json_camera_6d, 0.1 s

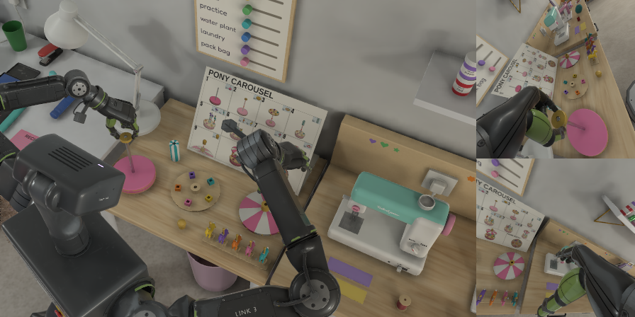R 96 40 1209, -3 62 78, 72 -53 45, 96, tips 15 -12 123, 21 106 124, 4 106 125, -13 107 122, -28 104 102. L -337 -68 1522, -3 62 78, -100 0 -3, 20, tips 15 -22 124, 14 -69 125, 6 -44 64, -10 -42 57, -22 -41 52. Base. Camera 1329, 3 -62 -78
{"right": {"position": [0.096, 0.040, 1.209], "rotation": [-0.690, -0.578, 0.436, 0.723, -0.527, 0.447], "gripper": 0.096, "thumb": [0.015, -0.012, 0.123], "index": [0.021, 0.106, 0.124], "middle": [0.004, 0.106, 0.125], "ring": [-0.013, 0.107, 0.122], "little": [-0.028, 0.104, 0.102]}, "left": {"position": [-0.337, -0.068, 1.522], "rotation": [0.021, 0.781, -0.624, -0.999, 0.000, -0.033], "gripper": 0.020, "thumb": [0.015, -0.022, 0.124], "index": [0.014, -0.069, 0.125], "middle": [0.006, -0.044, 0.064], "ring": [-0.010, -0.042, 0.057], "little": [-0.022, -0.041, 0.052]}, "base": [0.000, 0.000, 0.000]}

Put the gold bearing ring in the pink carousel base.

{"right": {"position": [0.097, 0.040, 1.209], "rotation": [-0.690, -0.578, 0.435, 0.723, -0.527, 0.447], "gripper": 0.096, "thumb": [0.015, -0.012, 0.123], "index": [0.021, 0.106, 0.124], "middle": [0.004, 0.106, 0.125], "ring": [-0.013, 0.107, 0.122], "little": [-0.028, 0.104, 0.102]}, "left": {"position": [-0.337, -0.067, 1.523], "rotation": [0.022, 0.751, -0.660, -0.999, -0.001, -0.035], "gripper": 0.005, "thumb": [0.016, -0.030, 0.123], "index": [0.016, -0.062, 0.124], "middle": [0.006, -0.044, 0.065], "ring": [-0.011, -0.042, 0.057], "little": [-0.021, -0.040, 0.052]}, "base": [0.000, 0.000, 0.000]}
